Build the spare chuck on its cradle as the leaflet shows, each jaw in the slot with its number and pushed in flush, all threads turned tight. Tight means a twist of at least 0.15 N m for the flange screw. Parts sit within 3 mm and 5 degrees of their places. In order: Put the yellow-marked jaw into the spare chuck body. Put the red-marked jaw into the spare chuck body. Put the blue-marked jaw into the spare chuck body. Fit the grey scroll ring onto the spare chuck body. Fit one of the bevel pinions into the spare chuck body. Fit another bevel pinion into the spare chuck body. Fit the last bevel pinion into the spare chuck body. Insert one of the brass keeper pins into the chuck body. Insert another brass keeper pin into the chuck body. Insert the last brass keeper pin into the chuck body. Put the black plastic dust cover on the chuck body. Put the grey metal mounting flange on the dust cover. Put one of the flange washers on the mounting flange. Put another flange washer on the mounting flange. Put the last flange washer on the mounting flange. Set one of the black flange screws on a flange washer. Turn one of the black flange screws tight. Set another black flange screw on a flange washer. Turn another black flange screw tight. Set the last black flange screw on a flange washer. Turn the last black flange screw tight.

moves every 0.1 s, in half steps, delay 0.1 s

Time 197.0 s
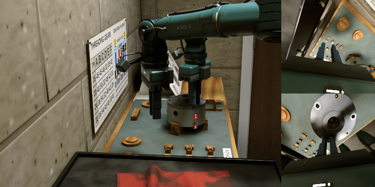C518 R541597531500600500581500559012e571536600 L507587478500600500480500598021e564520430

R500500500500620500500
R500500500501610503510e500496500
R500500500502568501507
R500500500500524500500
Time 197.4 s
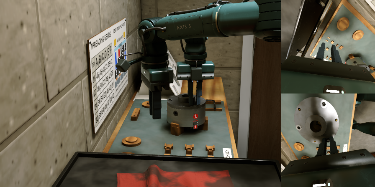C518 R541597531500600500599500488019e571536600 L507587478500600500480500598021e564520430

R500500500
hold
R500500500500500500500
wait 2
R500500500500450500500
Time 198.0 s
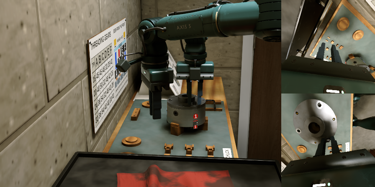C518 R541597531500600500599500487019e571536600 L507587478500600500480500598021e564520430

R500500500500400500500e500502500
R500500500500382500500
R500500500501380498500
R500500500501382498500e499500497
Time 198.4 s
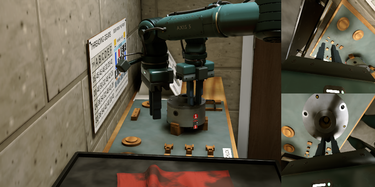C518 R541597531500600500577500563019e571537600 L507587478500600500480500598021e564520430

R500500500498382499500
R500500500498380499500
R499500502500380500500e501502503
R500500500501380498500
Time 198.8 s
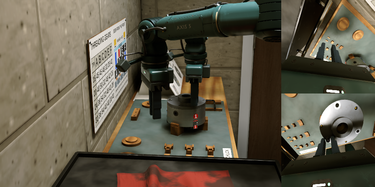C518 R541597531500600500499500600019e571537600 L507587478500600500480500598021e564520430

R500500500501380498500
R500500500500380500500e500498500
R500500500500382500500
R500500500501382498500
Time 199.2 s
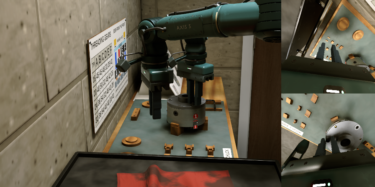C518 R541597531500600500421500561019e571537600 L507587478500600500480500598021e564520430

R500500500501380498500
R500500500498380499500e501500503
R500500500498382499500
R500500500500380500500
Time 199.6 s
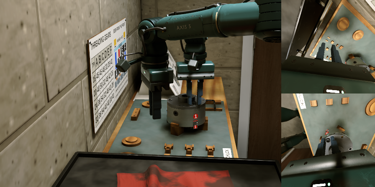C518 R541597531500600500403500476019e571538600 L507587478500600500480500598021e564520430

R500500500500380500500e500500500
R500500500500382500500
R500500500500380500500
R500500500501380498500e499500497
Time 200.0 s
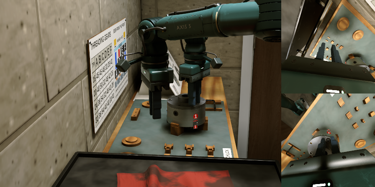C518 R541597531500600500458500409019e571539600 L507587478500600500480500598021e564520430

R500500500501380498500
R500500500500380500500
R500502500498388499482
R500500500498430499500e500496500 Le502500501
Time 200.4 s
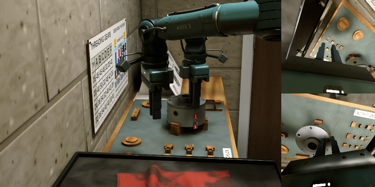C518 R541597531500600500549500413013e571540600 L507587478500600500480500598021e564519430

R500500500500476500500
hold
R500500500500508500500
R500500500500550500500
